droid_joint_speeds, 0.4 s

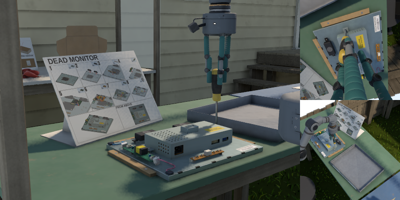R joints 59 -68 31 86 -21 75 51, 536 -73 200, 0 -1 -100, -89 -46 1, 37. Torso joints 814. Base. Camera -251 756 362, 79 -57 -20, -59 -81 0

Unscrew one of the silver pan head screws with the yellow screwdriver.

[0.03, 0.00, -0.04, 0.08, 0.03, -0.08, -2.22, 0.78, 0.000, 0.000, 0.000, 0.000]
